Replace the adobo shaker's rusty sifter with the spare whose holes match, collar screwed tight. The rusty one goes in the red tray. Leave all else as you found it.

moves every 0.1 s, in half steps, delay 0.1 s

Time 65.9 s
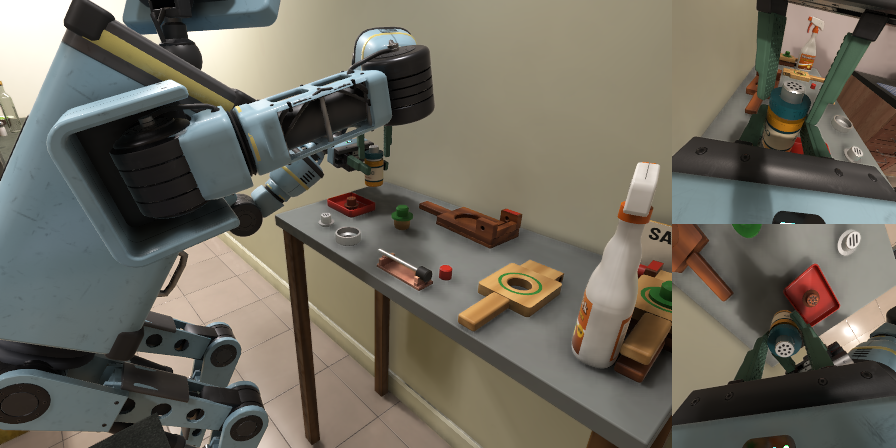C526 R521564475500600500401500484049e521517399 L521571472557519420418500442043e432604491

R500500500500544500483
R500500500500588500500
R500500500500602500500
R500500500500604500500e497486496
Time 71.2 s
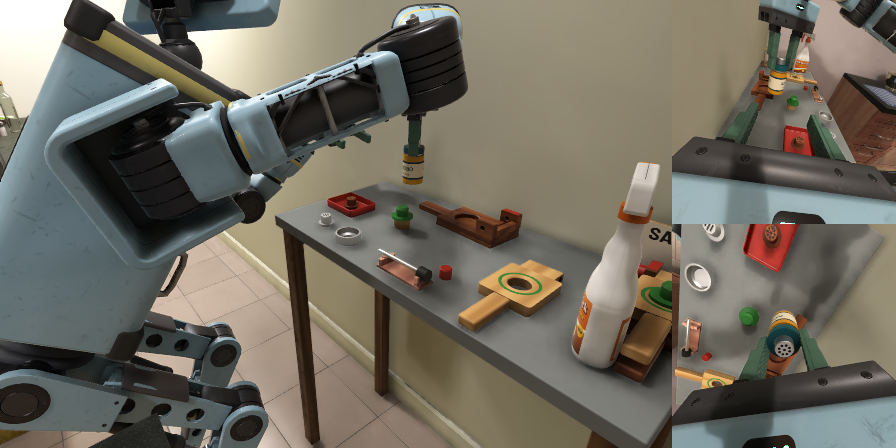C526 R542556453500600500528500596041e526510380 L510559489556519419418499443068e432601504

R572484427500506500500e505496446
R572488427498506499500e502496452
R572494427498508499500e502502456
R573498425500508500500e503506459
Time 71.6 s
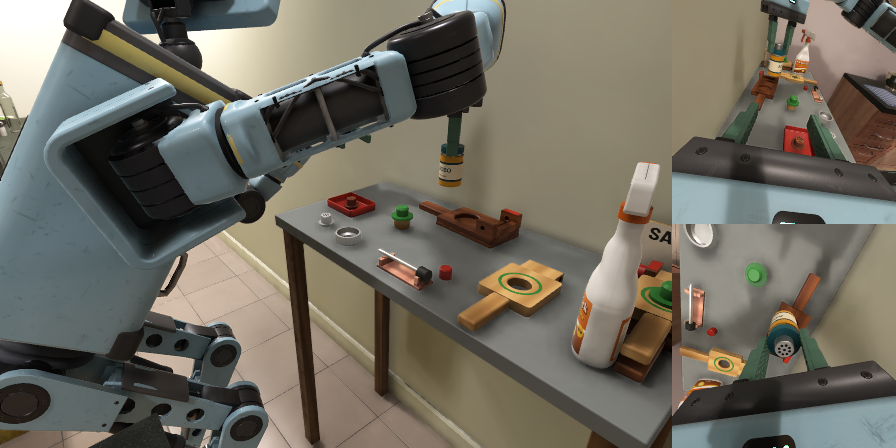C526 R558553437500600500534500594041e527509368 L510559489556519419418499443068e431601504

R573504425500508500500
R574508426500508500500
R572514427500508500500
R572516427501506498500
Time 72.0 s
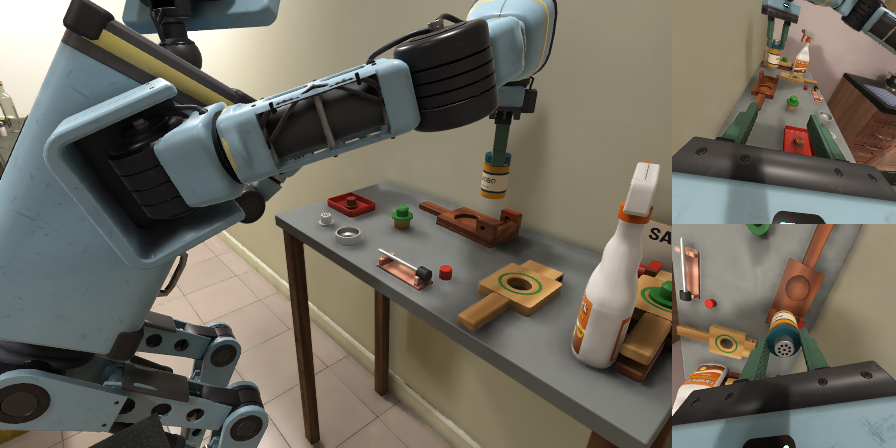C526 R576555418499600500540500592041e528512359 L510559489556519419418499443068e431601504

R571522429499506497500
R569534432498508499500
R560552441500508500500
R546566454
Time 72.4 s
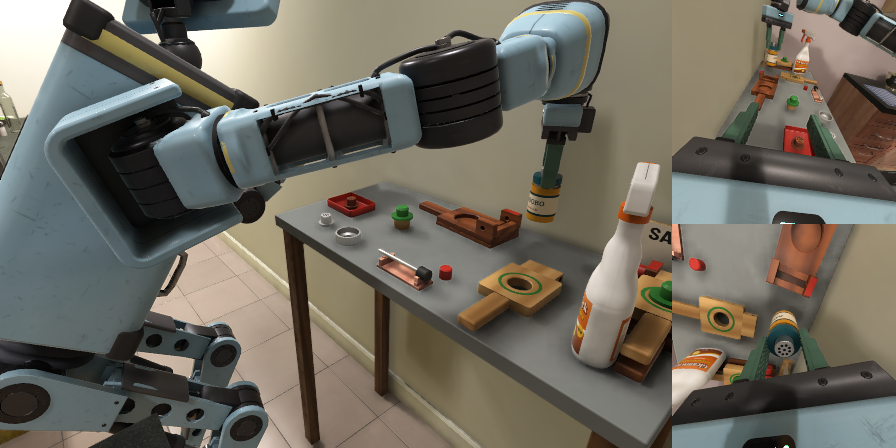C526 R589561405500600500544500590041e529516357 L510559489556519419418499443068e431601504

R526564471
R510554489
R503538499
R500528500500502500500
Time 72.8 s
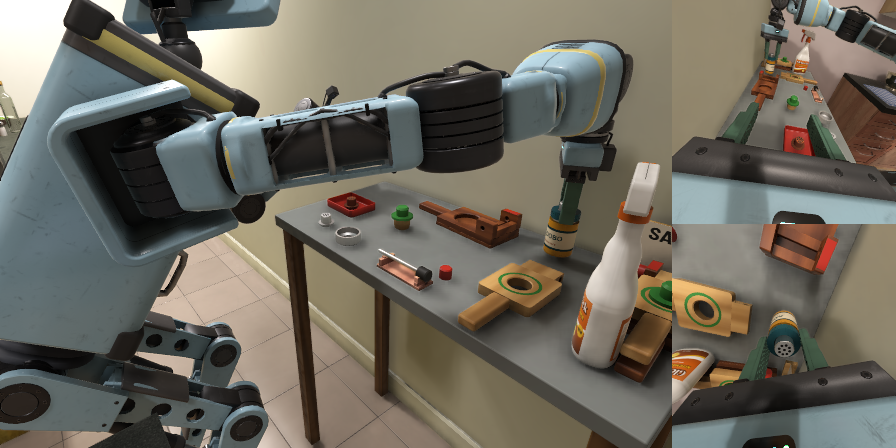C526 R594575399500600500545500589041e530523356 L510559489556519419418499443068e431601504

hold
R500502500
hold
hold
R499500502500500500518
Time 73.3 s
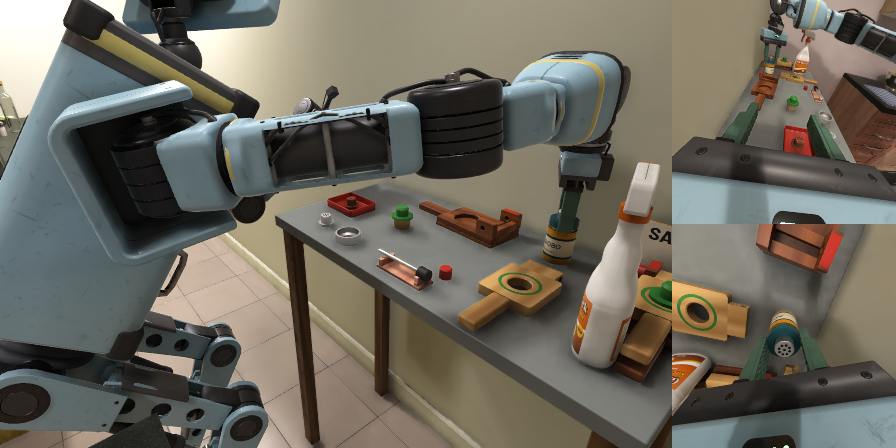C526 R594577399500600500546500589041e530524356 L510559489556519419418499443068e431601504

hold
R500500500
hold
R500498500
R500482500
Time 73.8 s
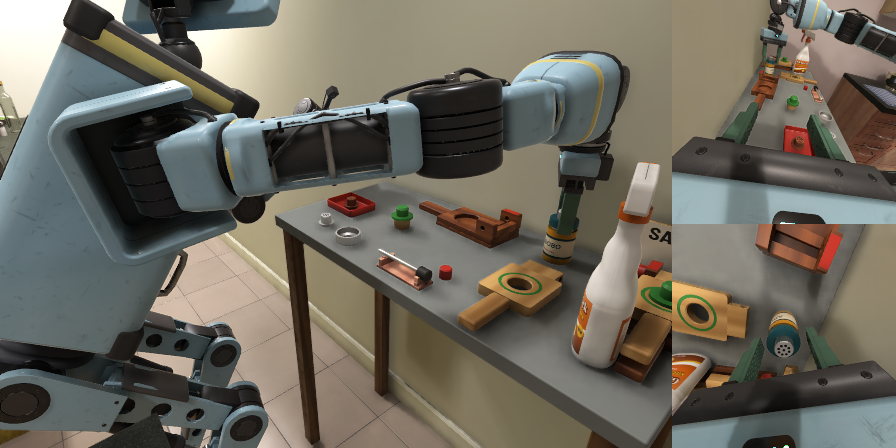C526 R594577399500600500546500589059e530524356 L510559489556519419418499443068e431601504

R498462499501498498500
R492446498502494488500
R485442494505490478500e486464436
R475440492507486470500
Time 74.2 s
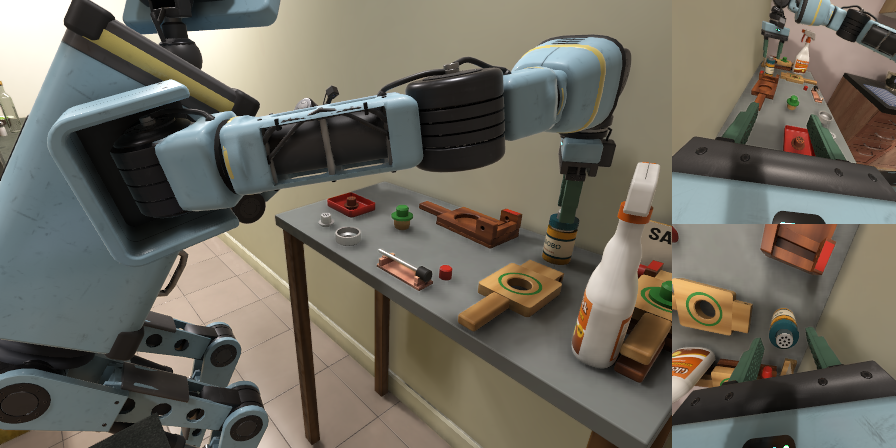C526 R593570399504600501544498590059e530521353 L510559489556519419418499443068e431601504

R469446491506486467500
R471460494505488473500
R481476497503490481500
R491490500501496489500
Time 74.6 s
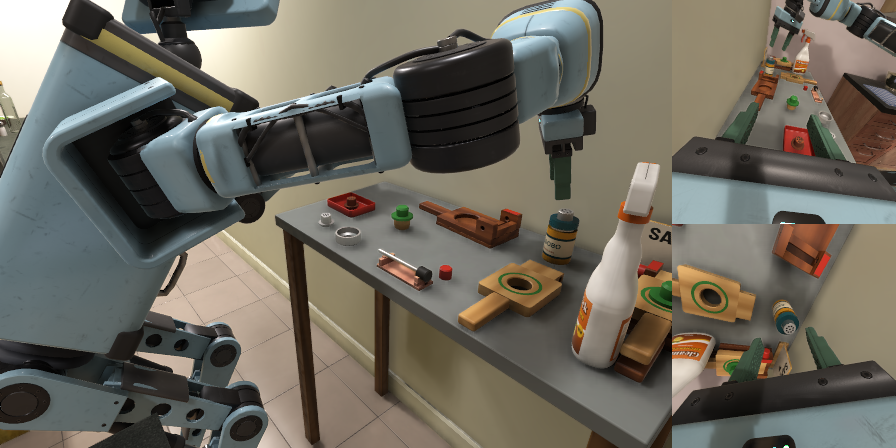C526 R587558397526596506533485593059e524515336 L510559488556519419418499443068e431601504

hold
R500500500
hold
R500500500
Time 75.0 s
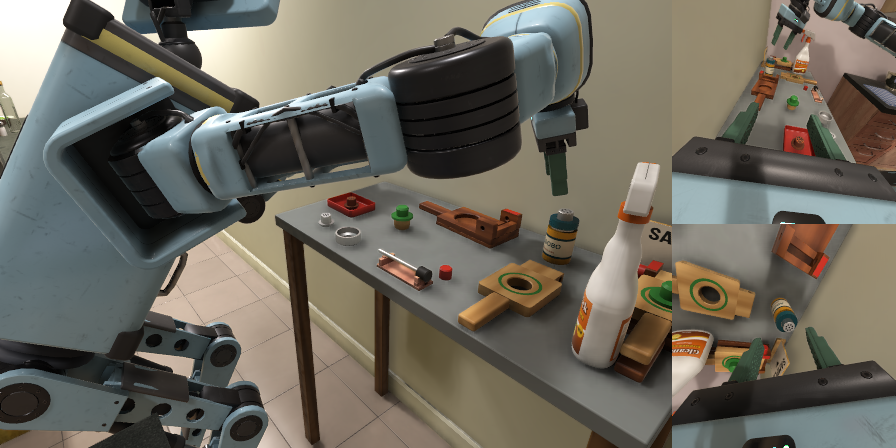C526 R586557397530595507530483594059e523515333 L510559489556519419418499443068e431601504

hold
hold
hold
hold
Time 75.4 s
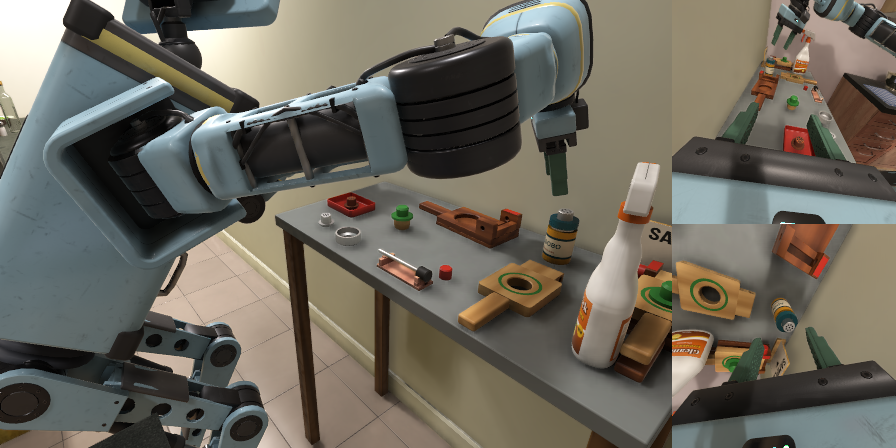C526 R586557397530595507531483594059e523515333 L510559489556519419418499443068e431601504

hold
hold
hold
hold
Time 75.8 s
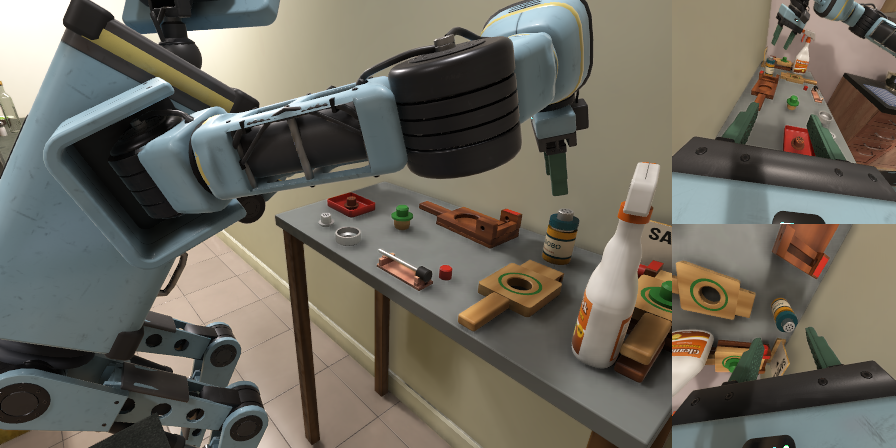C526 R586557397530595507531483594059e523515333 L510559489556519419418499443068e431601504

done
